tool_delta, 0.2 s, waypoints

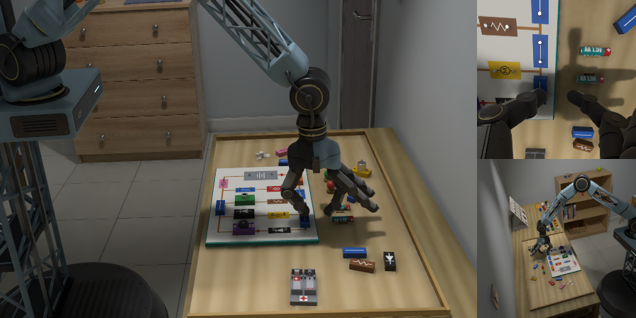R 139 647 1072, 4 100 0, 100 -4 -3, 31, tips 0 -27 173, 30 125 157, 0 27 178, -30 122 160. Base. Camera 708, -2 43 90, 100 6 0

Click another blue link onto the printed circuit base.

R500501517497500500504t500496504i500500500m500501500r500504496 B500500500
